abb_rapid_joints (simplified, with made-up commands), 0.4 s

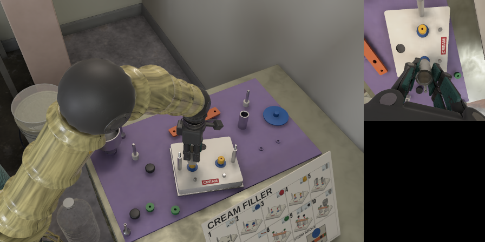R joints 159 22 -4 119 -29 -41 75, 612 -375 132, 0 0 -100, -90 -43 0, 29. Torso joints 519. Base. Camera 27 -761 1132, 51 38 -77, 59 -81 0
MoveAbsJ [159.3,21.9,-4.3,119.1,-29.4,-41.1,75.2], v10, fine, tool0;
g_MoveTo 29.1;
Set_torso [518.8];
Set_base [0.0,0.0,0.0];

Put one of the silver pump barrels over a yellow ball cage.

MoveAbsJ [158.8,21.8,-4.5,119.2,-29.5,-40.4,75.3], v20, fine, tool0;
g_MoveTo 20.0;
Set_base [0.1,0.0,0.0];
